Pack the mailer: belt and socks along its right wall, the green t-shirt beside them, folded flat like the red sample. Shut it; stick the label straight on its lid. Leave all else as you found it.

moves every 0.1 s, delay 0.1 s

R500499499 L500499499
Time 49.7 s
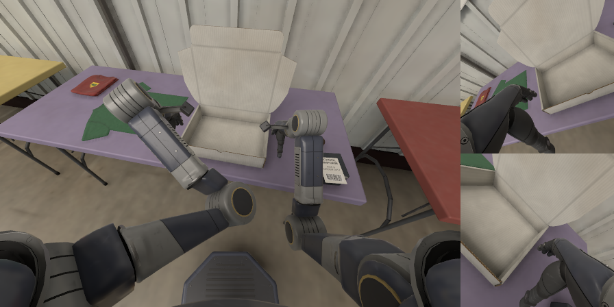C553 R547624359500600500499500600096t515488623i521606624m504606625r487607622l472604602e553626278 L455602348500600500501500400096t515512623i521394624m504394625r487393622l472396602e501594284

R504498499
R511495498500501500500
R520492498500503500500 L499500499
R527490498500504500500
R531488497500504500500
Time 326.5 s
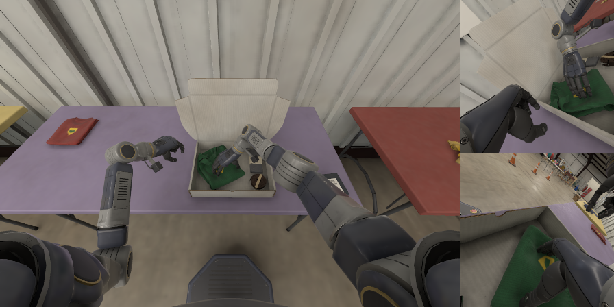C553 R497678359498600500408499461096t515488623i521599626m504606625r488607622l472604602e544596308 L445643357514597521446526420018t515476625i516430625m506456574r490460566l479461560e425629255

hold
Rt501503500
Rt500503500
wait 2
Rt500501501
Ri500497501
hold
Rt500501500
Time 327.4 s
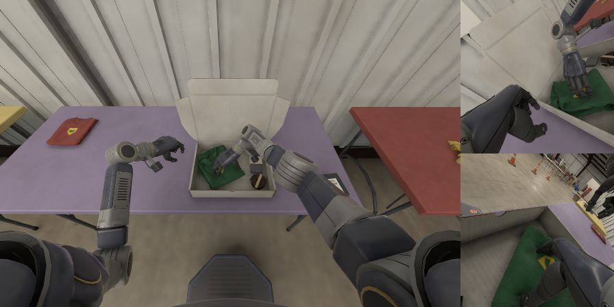C553 R497678359498600500408498461095t516491623i521596626m504606625r488607622l472604602e544596308 L445643357514597521446526420018t515476625i516430625m506456574r490460566l479461560e425629255

hold
R501499498e506504500 L501499499
Re513510500 Le493504504
R501499498i501499500m500500501e515514500 L501498499e491507506
Re515516500 Le493510507
Ri501500500e514517500 Le493512508
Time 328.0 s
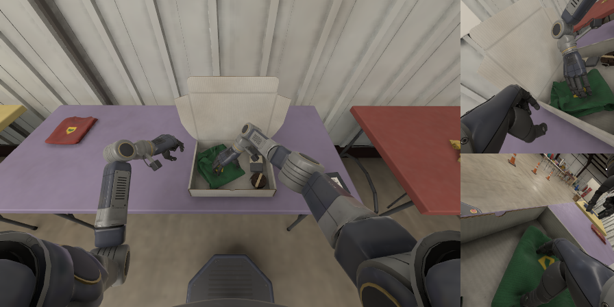C553 R497675359498600500408499461094t516492623i520596627m504606625r488607622l472604602e549597308 L445640357514597521446526420018t515476625i516430625m506456574r490460566l479461560e423628256

Re512516501 Le492512509
Re510513501 Le493511508
R501500498e506510501 L500500499e494508507
Rm500500499e503507501 Le496506505
hold
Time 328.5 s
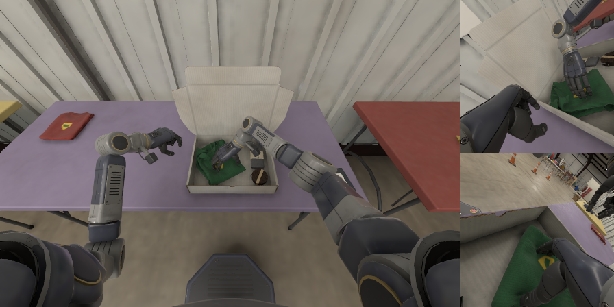C553 R497667359498600500408499462094t516492623i521597626m504606626r488607622l472604602e557597308 L445631357514597521446526420018t515476625i516430625m506456574r490460566l479461560e420626259

L501499499
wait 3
Ri501500500
hold
R501501499500500499500
R501502499i500501500m500501501
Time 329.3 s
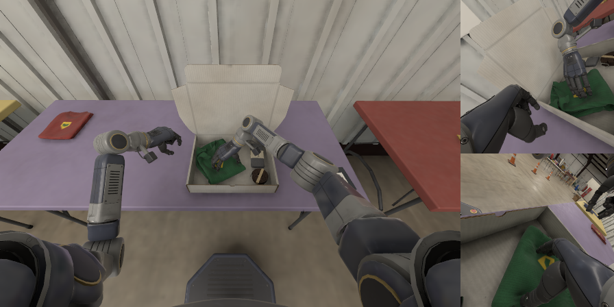C553 R497665359498600500408499462095t516492623i521597626m504606625r488607622l472604602e557596308 L445630357514597521446526420018t515476625i516430625m506456574r490460566l479461560e420626260

R501503499i500499500
R501503499499500500500i500499500
Ri500499500m499499500
hold
hold
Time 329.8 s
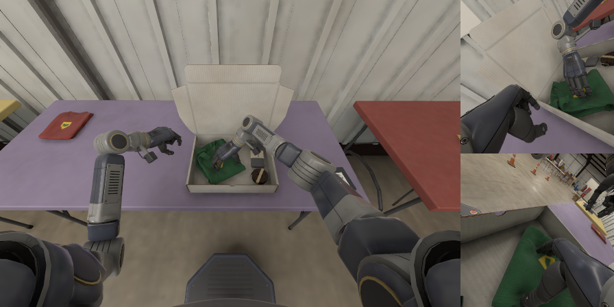C553 R497666360498600499408498462095t516492623i521598626m504607625r488607622l472604602e555596309 L445630357514597521446526420018t515476625i516430625m506456574r490460566l479461560e419626260

hold
Rt499501500
Ri500498501m500499501
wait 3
Ri501500500
Rm500498500
Rt500501500i501501499
Ri500502499
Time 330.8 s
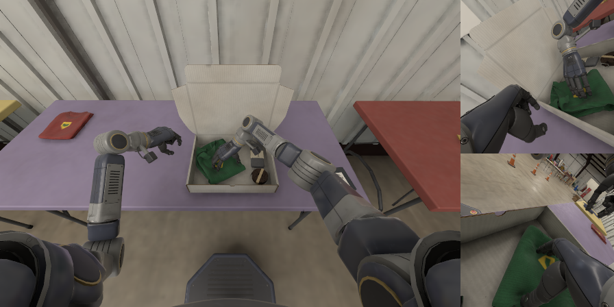C553 R497666360498600499408498462095t515492623i521597627m504607625r488607622l472604602e555596309 L445630357514597521446526420018t515476625i516430625m506456574r490460566l479461560e419626260

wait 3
Rt501500500
Ri501500500
Ri500499500
hold
hold
Ri500498501
Ri500497501
hold
hold
R502502498501502499500m499498501
R502502496501504499500
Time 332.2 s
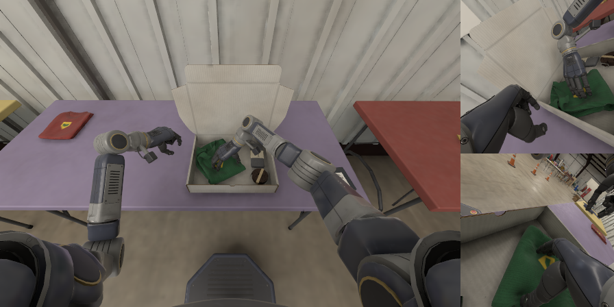C553 R497666360498600499408498462095t516491623i521597626m504606625r488607622l472604602e555596309 L445630357514597521446526420018t515476625i516430625m506456574r490460566l479461560e419626260

R504503494500506499500t500501500
R505503493500508499500
R505503492500509499500m500498500
R505503491500509498500
R505503491500509498500
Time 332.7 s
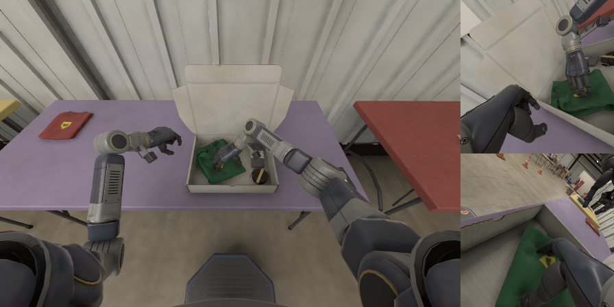C553 R498666357498600499404498473094t515492623i520596626m503607625r488607622l472604602e564601305 L445630357514597521446526420018t515476625i516430625m506456574r490460566l479461560e420626260

R505503491500509499500
R505503491500509499500i502498501
R504503491500509499500
R504503491500508499500t502500501
R505503491500508499500i502498500
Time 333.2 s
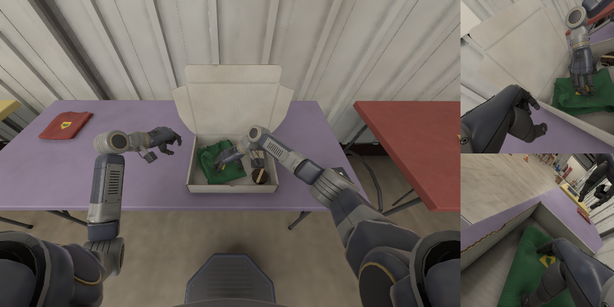C553 R499666354498600500401498490094t515492623i520597627m504606625r488607622l472604602e572606299 L445630357514597521446526420018t515476625i516430625m506456574r490460566l479461560e419626260

R505503491500509499500i502499500m501498501
R504503491500509498500e510504492
R503503493500507499500t502499500i501499500
R503502494500505499500
hold
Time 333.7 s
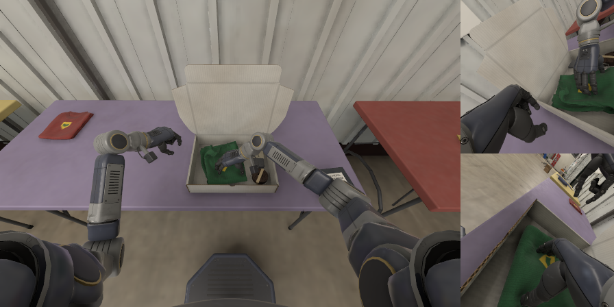C553 R501666351498600501400498505095t515493623i521598626m505607625r488607622l472604602e578609294 L445630357514597521446526420018t515476625i516430625m506456574r490460566l479461560e419626260

Rt502500499m499497500
hold
Ri500497501
Rt502500501
Ri500496501
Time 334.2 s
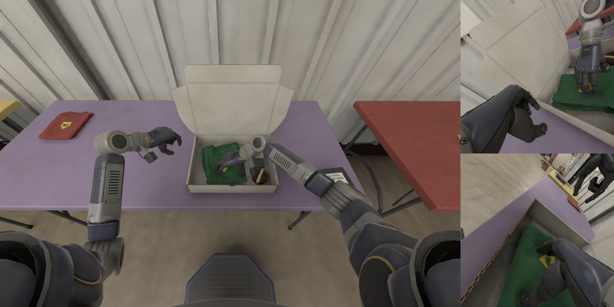C553 R501666350499600501400499508094t516492623i521599626m504605625r488607622l472604602e579610293 L445630357514597521446526420018t515476625i516430625m506456574r490460566l479461560e419626260

hold
Rt501500500
R502503498499501499500m500500501
R503503497499502499500t501499499
R504503497499504499500
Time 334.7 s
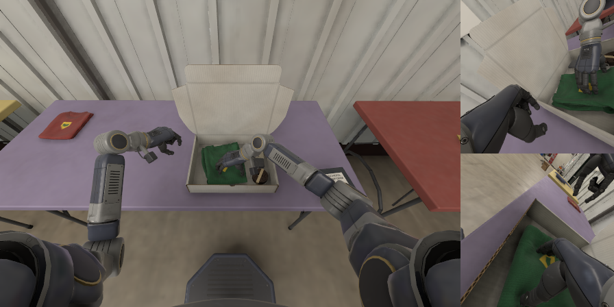C553 R501666350499600501400499508094t516493624i521598626m504605625r488607622l472604602e579610293 L445630357514597521446526420018t515476625i516430625m506456574r490460566l479461560e420626260

R504503497499505499500m500499500
R504503497500506499500i500496501
R505503497500506499500
R505503498499505499500
R504502498499505499500
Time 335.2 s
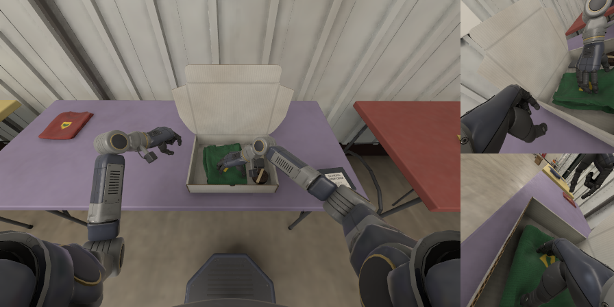C553 R503666349499600501401498517095t516492623i521598626m504607625r488607622l472604602e581612290 L445630357514597521446526420018t515476625i516430625m506456574r490460566l479461560e420626260

R504502498499505499500
R504503498499504499500
Ri499497500
R503502499500501499500
Rt501499500m499498500
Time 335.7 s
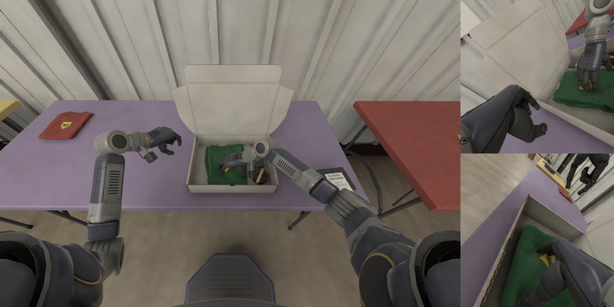C553 R504666349498600500403499523095t516492623i521598626m504607625r488607622l472604602e582613289 L445630357514597521446526420018t515476625i516430625m506456574r490460566l479461560e419626260

hold
hold
Ri500497501
Ri500496501
hold
Rt501500500i500495501m499499501
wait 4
Rm499500500
Rm499500500
Rm500500499
hold
hold
Rm500500501
hold
hold
hold
R501503499
Rm499500500
hold
hold
hold
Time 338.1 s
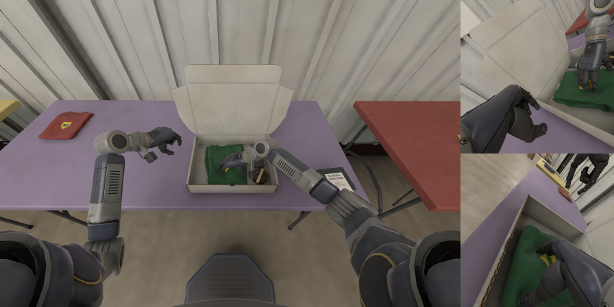C553 R504666349498600500403498524094t516493623i521597626m504606625r488607622l472604602e582613288 L445630357514597521446526420018t515476625i516430625m506456574r490460566l479461560e419626260

hold
hold
hold
hold
Ri499496501
hold
hold
hold
Ri500497500
Ri500498500m499500499
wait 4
Rm500501501
Ri500497501
Rt501499500
hold
hold
Rt501500500
hold
Ri500498500
hold
Ri500499500m499500500
hold
hold
hold
Ri500498501
Rt502499500
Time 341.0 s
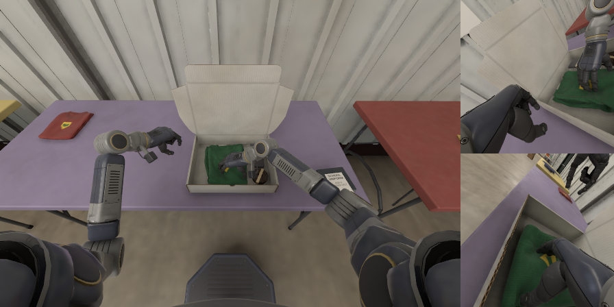C553 R504666349498600500403499524094t516493623i521598626m504607625r488607622l472604602e582613288 L445630357514597521446526420018t515476625i516430625m506456574r490460566l479461560e419626260

hold
Ri500498500
Ri500499500
Ri500500499
Ri500501500
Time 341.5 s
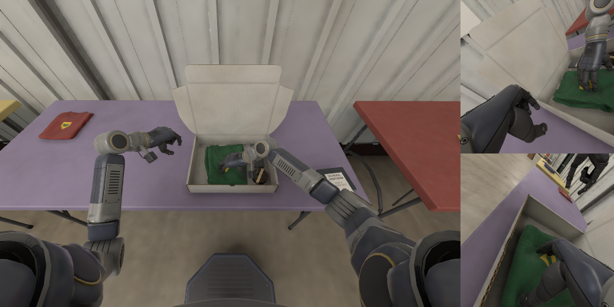C553 R504666349498600500403498524094t517492623i521597626m504607625r488607622l472604602e582613288 L445630357514597521446526420018t515476625i516430625m506456574r490460566l479461560e419626260

hold
Rm500499500
R501502499t501499500
hold
Ri500501499
Ri500502499
hold
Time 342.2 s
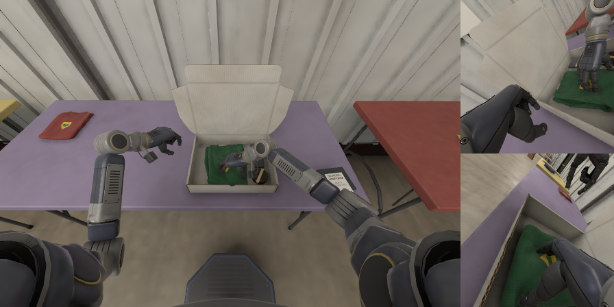C553 R504666349499600500403499524094t517493623i521598626m504607625r488607622l472604602e582613288 L445630357514597521446526420018t515476625i516430625m506456574r490460566l479461560e419626260

Rt501499499m499499501
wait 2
Rt501499500i499500500
hold
Ri500499500
Rm500498500
Ri500499500
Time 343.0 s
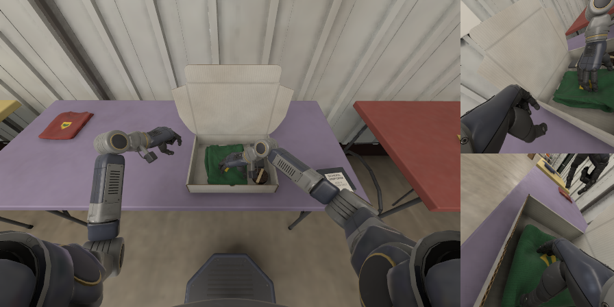C553 R504666349498600500403499524095t517492623i521598626m504607626r488607622l472604602e582613288 L445630357514597521446526420018t515476625i516430625m506456574r490460566l479461560e419626260

Ri500498501
hold
Ri500497501
hold
Ri500498500
hold
Rm499499501
hold
Rt500499500
hold
Ri499497501m499499500
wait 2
Rt500501500
hold
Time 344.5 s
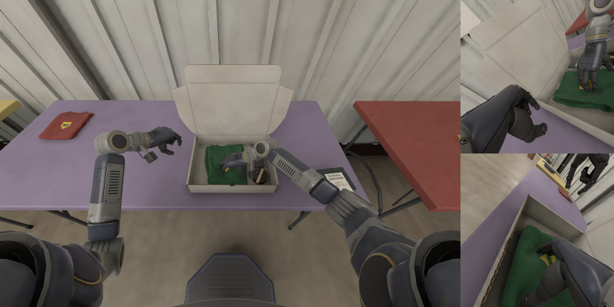C553 R504666349498600500403498524094t516493623i520597626m504606625r488607622l472604602e582613288 L445630357514597521446526420018t515476625i516430625m506456574r490460566l479461560e419626260

Ri500498500
Rt501499500
Rm500499500
hold
hold
hold
Rt501500500i500498501
Ri500497501
hold
hold
Ri500498500m499500500
hold
Ri500499500
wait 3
Rm500499500
Rt500499500i500497501
hold
hold
R501497499t501500500 L500498500499500499500t500508500i499492500
R501489499i500498500 L498496501499499498500t500509500i499490500
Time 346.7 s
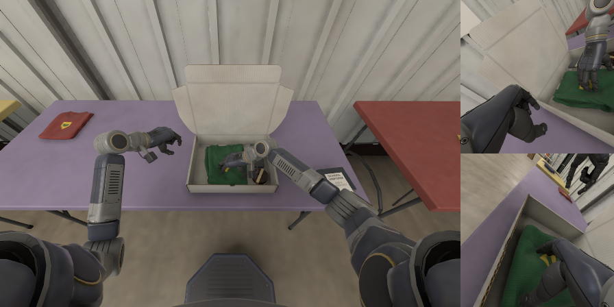C553 R504666349498600500403499524094t516492623i521597627m504606625r488607622l472604602e582613288 L445630357514597521446526420018t515476625i516430625m506456574r490460566l479461560e419626260

R502478499i500499500 L495494502499498497500
R503468499t499497500i500504499e509488507 L493492502498497496500
R505463500501501499500t498496500i500509498m500501500 L492490503497497495500i500499500
R507462500i500509498 L492490503497496494500
R510463500500500500500t499498500i500506498 L492490503498496494500t500501500
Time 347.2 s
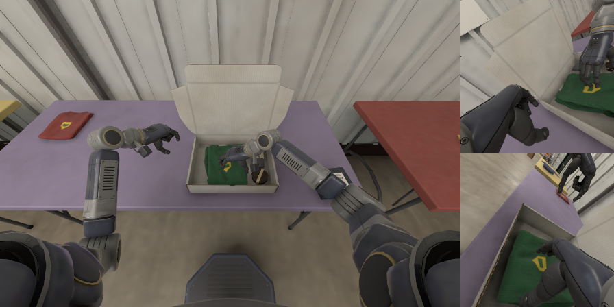C553 R505653349500600500403500524096t516490623i521599626m504606625r488607622l472604602e586608291 L442627358520596518451526417032t515485625i515421625m506456574r490460566l479461560e417624262

R514466501 L493490504498497494500
R519469502501502503500 L493491504497497494500
R524471502503505508500e518499487 L492491503497496495500
R528474502504506510500 L492490503498496495500
R531476503504507510500 L492490503498496495500
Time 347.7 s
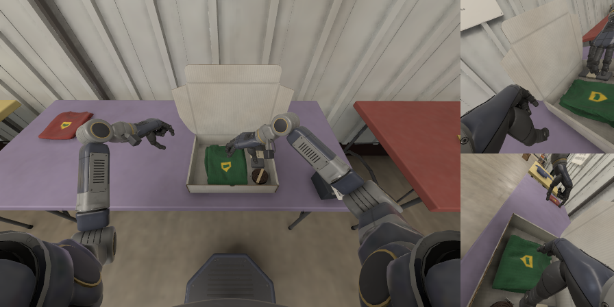C553 R514635350494600503404494528096t515488623i521601626m504607625r488607622l472604602e593605289 L438622360530594515460527412032t515486625i515420625m506456574r490460566l479461560e414621265

R531477503504507510500 L492491503498496494500
R531478504504506510500 L492490503498497494500
R531479504504506510500 L492490504497497495500
R532478503504507510500 L492491504497496495500
R531479503504507510500e507504483 L492491503498496495500
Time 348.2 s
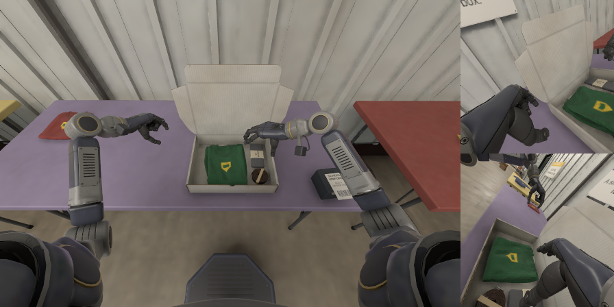C553 R530622353476596513412473538096t515488623i521601626m504607625r488607622l472604602e599609276 L433616363539591513469526409032t515486625i515420625m506456574r490460566l479461560e411618268

R529481504504507510500 L492491503498496494500
R526483506500508509500 L492490503498497494500
R523485508495508508500 L492491504497497495500
R521487509493508507500 L493491504497496495500
R519489509493509507500 L494491505498496494500
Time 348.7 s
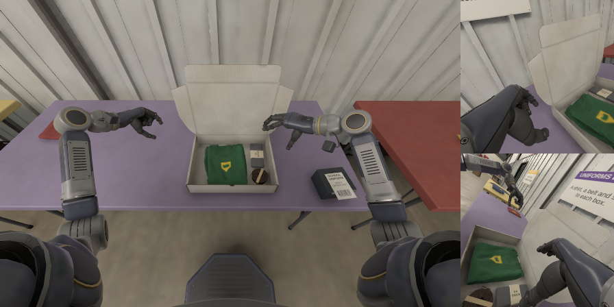C553 R545612357461590519425457550096t515488623i521601626m504607625r488607622l472604602e602611270 L429611365547587512478525406032t515486625i515420625m506456574r490460566l479461560e409615271

R518490509493509507500 L495491505498496494500
R518490509493509507500 L496490506497496495500
R517490508492509508500 L497490507497497495500
R518490509492509508500e506491503 L498491508498497494500
R518490509493509507500 L499491509498496494500
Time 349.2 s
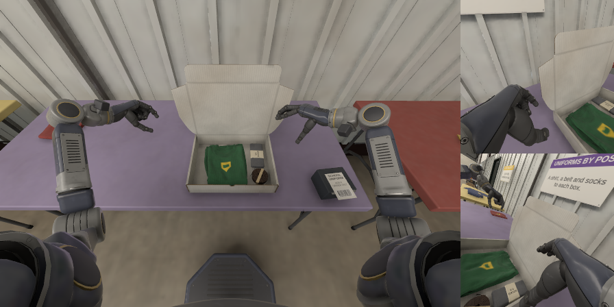C553 R555606362451586513441457568096t515488623i521601626m504607625r488607622l472604602e604608271 L427606369556582511488522403032t515486625i515420625m506456574r490460566l479461560e407612275

R518490509493509507500 L500491509498496495500
R518490509493509507500 L500490509498496495500
R517491508493508507500 L500490510498496494500
R517490508493508507500 L501491510497496494500
R518490509493509507500 L501491510497497495500
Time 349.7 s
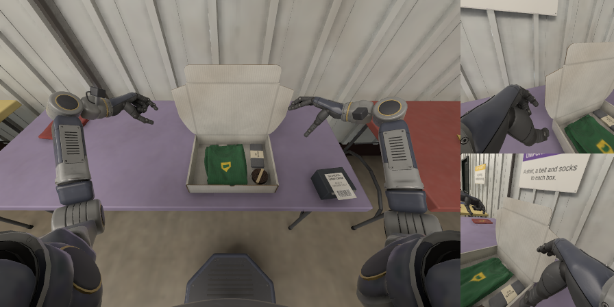C553 R564601368442581510460461583096t515488623i521601626m504607625r488607622l472604602e607604273 L427601375564576512497518402032t515486625i515420625m506456574r490460566l479461560e407609279

R517491509492509507500 L501491510498497495500
R515491510492509508500 L501490510498496494500
R512490512493509508500 L501490510498496494500
R509490513493509507500e504489507 L501491510498496494500
R506491515493509507500 L500491509497496495500
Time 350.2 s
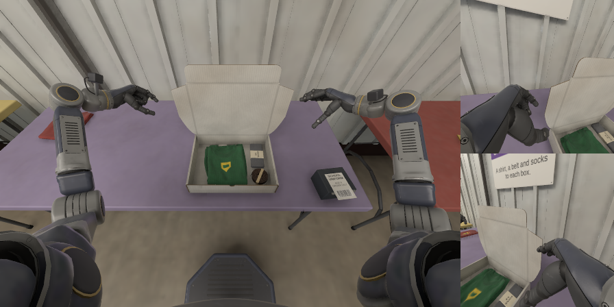C553 R572596374432573509480469593096t515488623i521601626m504607625r488607622l472604602e608600275 L427596381571569513505513401032t515486625i515420625m506456574r490460566l479461560e407605284

R504492516493509507500 L500491509497496495500
R502492517493509507500 L501490510498496494500
R502492517493509507500 L501491510498496494500
R502491517493509507500 L501491510498497495500
R502491517493509507500 L501491510498497495500
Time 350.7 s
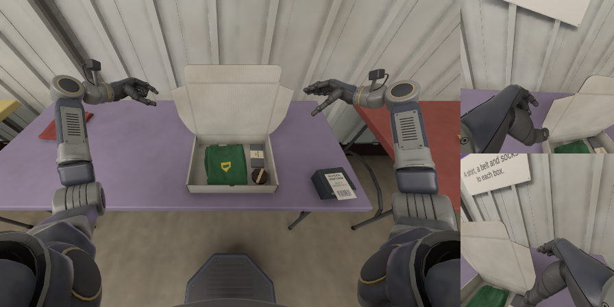C553 R574591384424564511500482598096t515488623i521601626m504607625r488607622l472604602e609594281 L428591387577562515514507401032t515486625i515420625m506456574r490460566l479461560e407602288

R502492517493509507500 L501491510497496494500e499491507
R502491517493509507500 L501490510497496494500
R501492514494508507500 L501492508498497495500
R501494510495506505500 L501493505499497496500
R500496506497503503500 L500496502
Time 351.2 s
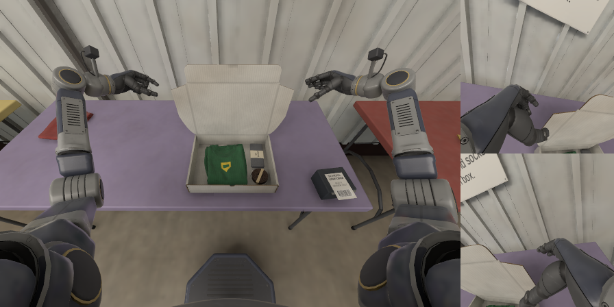C553 R575586394418555516517497598096t515488623i521601626m504607625r488607622l472604602e608589287 L429586393582555517520501402032t515486625i515420625m506456574r490460566l479461560e407597292

hold
L500499499500500500500
hold
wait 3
R499500499 L499499498
hold
